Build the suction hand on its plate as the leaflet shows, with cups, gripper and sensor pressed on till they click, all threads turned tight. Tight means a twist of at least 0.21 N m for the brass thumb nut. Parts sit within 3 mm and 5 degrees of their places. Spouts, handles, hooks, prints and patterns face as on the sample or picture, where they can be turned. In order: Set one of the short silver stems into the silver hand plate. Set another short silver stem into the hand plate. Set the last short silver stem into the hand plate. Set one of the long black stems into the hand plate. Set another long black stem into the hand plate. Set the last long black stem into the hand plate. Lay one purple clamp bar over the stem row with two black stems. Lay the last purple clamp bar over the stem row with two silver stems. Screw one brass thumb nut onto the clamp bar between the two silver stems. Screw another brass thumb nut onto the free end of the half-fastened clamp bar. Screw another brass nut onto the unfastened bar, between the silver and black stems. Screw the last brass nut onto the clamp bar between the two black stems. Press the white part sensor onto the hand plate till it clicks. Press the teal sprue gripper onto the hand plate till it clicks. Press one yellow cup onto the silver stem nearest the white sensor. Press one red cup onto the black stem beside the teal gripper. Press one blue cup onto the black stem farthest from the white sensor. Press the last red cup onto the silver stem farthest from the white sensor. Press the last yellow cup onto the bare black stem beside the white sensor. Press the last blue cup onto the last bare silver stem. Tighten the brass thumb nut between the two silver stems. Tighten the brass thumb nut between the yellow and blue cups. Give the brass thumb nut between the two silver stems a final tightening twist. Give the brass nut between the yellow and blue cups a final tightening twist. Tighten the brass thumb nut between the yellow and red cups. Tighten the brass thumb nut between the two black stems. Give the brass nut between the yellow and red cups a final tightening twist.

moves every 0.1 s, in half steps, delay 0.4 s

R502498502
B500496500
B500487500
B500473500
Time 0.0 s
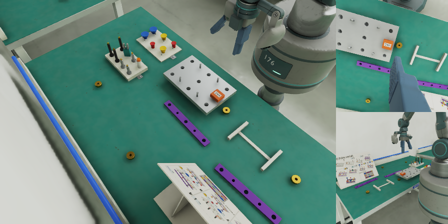C558 R549639390500600500561500421090e611516431

B500459500
B500447501
B500439501
B500434501
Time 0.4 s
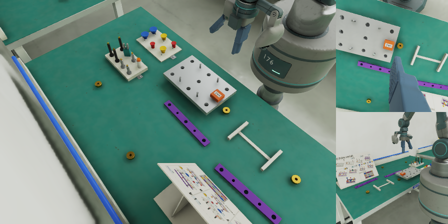C558 R547639392500600501561501421090e610516433

B500432500
B500434500
B500439500
B500447501
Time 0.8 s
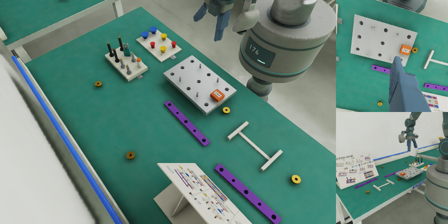C558 R534639409501600501561500421090e598516448

B500458501
B500471500
B500485500
hold
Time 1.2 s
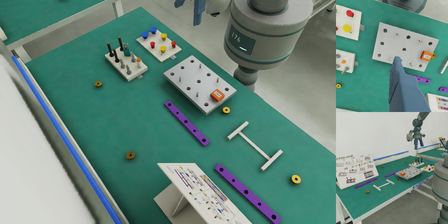C558 R518639430501600500561500421090e581516469

hold
hold
hold
hold
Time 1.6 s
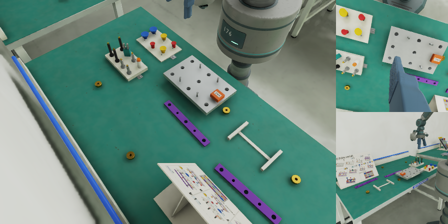C558 R511639438501600500561500421090e574516479

hold
hold
R494504501500504500500
R484510498500508500460
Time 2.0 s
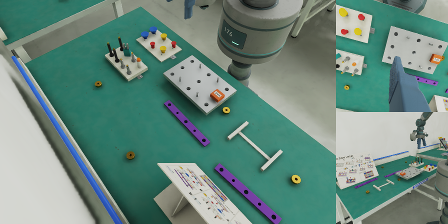C558 R512639438501600500562500421090e574516479

R463522495500516500460
R447536494500524500460
R426550493500530500460
R412560491500530502474
R404564490498530502500
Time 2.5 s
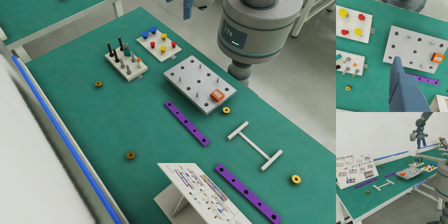C558 R510640437501600501559500420090e572516478

R404566490498528502500
R404566490498526502500
R403566488500524502500
R403566488500526502500
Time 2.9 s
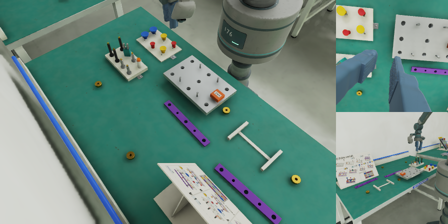C558 R496650436501600501543500410024e557522471

R403566488501526504500
R405566490499528504500
R409566489499530504500
R420560490498530502500
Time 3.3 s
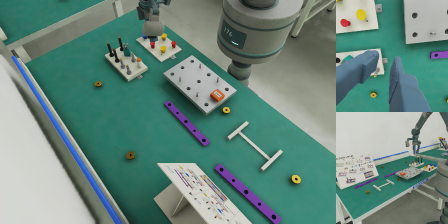C558 R476664433502600500526500403024e538535465

R434550492500526502500
R455534495500520502500
R475522496498514502500
R492508497
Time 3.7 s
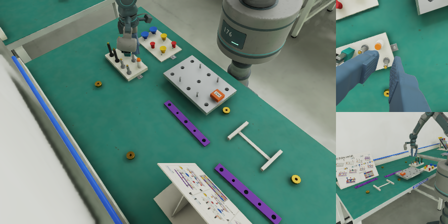C558 R457678431501600500506500400024e522550461

hold
R502496500500500502500
hold
hold
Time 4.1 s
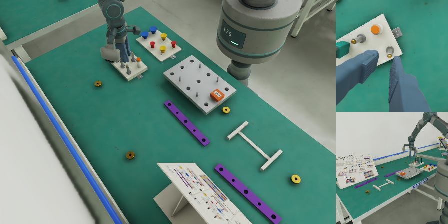C558 R446687430501600500491500400024e514562459

R504506497
R506518497
R505538495
R503552495
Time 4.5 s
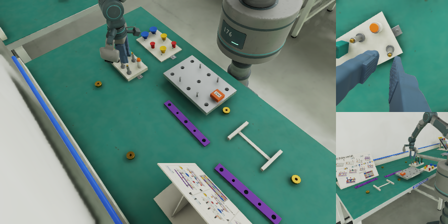C558 R446687430500600500490500400024e514562459

R504558497
R504552501
R505536503
R503522506
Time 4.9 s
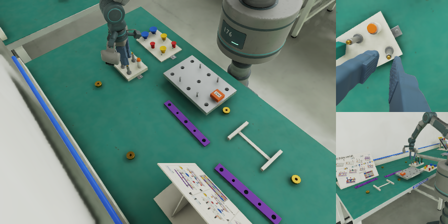C558 R446691430500600500490500400024e513564458

hold
hold
hold
R502498500502500500476
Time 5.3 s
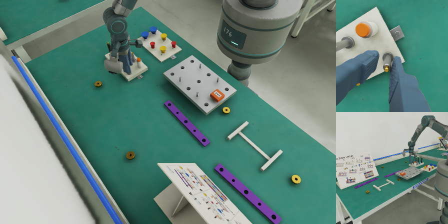C558 R446702430500600500490500400024e510571457

hold
hold
R504496499
hold
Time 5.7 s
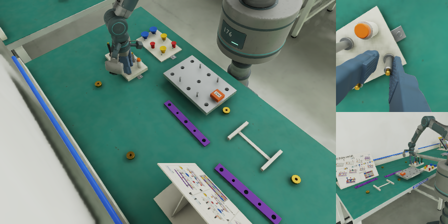C558 R446703430500600500490500400024e509572457

hold
hold
hold
hold
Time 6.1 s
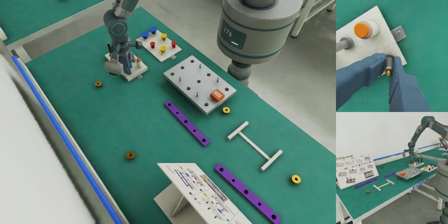C558 R446703430501600501490501400011e509572457

hold
R504494499
hold
hold
R504496499
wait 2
R504486499
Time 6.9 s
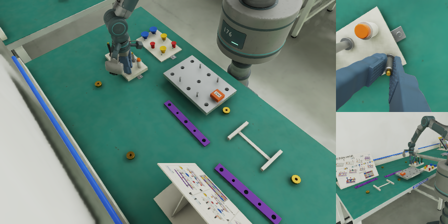C558 R446703430500600501490501400010e510572457

R504472499
R508454499
R514446498
R534440495
R557442492500500500500
R583448488
R601456485
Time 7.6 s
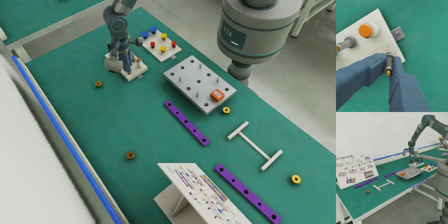C558 R447699430500600500490500400010e511568457

R611466484
R613474483
R613480483
R611486484
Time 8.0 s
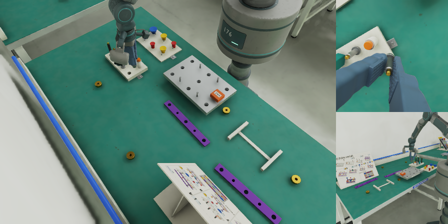C558 R457688428500600500490500400010e519556457

R599492485
R581498488
R555502492
R536504497
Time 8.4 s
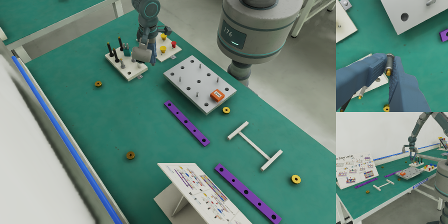C558 R479682425499600500490500400010e532544455

R518502499
hold
R500498500
hold
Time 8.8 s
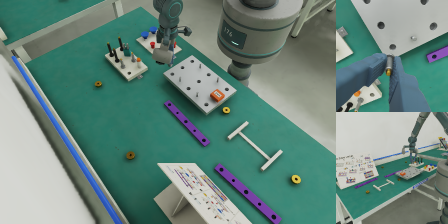C558 R495682422500600501490501400010e540539453

hold
hold
hold
hold
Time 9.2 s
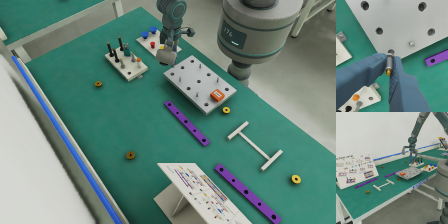C558 R497682421500600500490500400010e540538453

R500498502
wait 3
R502506502
R500518500
R500534498
R497544496
R500540498
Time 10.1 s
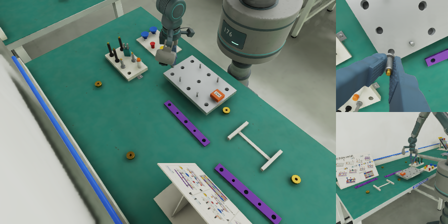C558 R497683421500600500490500400010e540539453

R500530500
R502520502498500502500
R502516502
R502514502
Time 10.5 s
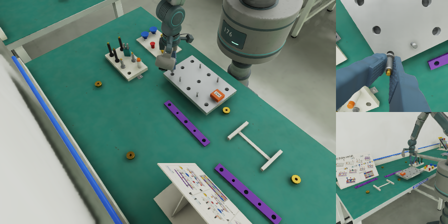C558 R496690421500600501490501400010e537543450

R502512502
hold
hold
hold
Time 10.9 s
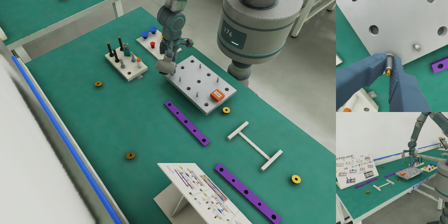C558 R496695421499600500490500400010e534546448

R502498502500500500511
R502498500
hold
hold
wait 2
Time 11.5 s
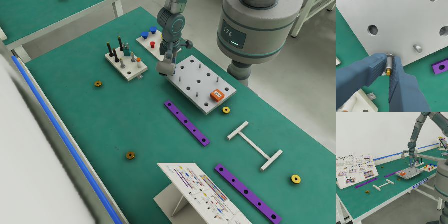C558 R496696421499600500490500400010e533547448

hold
R502498498
hold
hold
hold
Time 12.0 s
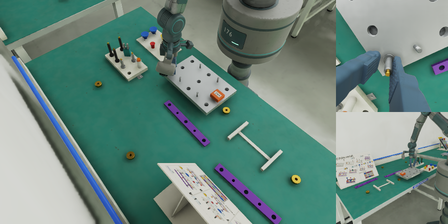C558 R496696421499600500490500400022e533547447

R500486502
R500472502
R502452502
R502442502
R496442503500502500500
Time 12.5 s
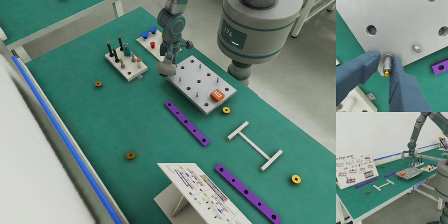C558 R496696420499600500490500400022e533548447

R487454510500506500503
R465468523500512498500
R443478537500518498500
R420488548500522500500
